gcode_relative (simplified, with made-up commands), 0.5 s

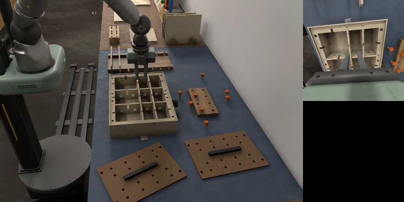R 496 -149 869, 0 0 -100, 100 -2 0, 24. Base. Camera 397 -1096 1458, 12 79 -60, 99 -14 1

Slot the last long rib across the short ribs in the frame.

G91 G1 X17.9 Y113.4 Z-1.7
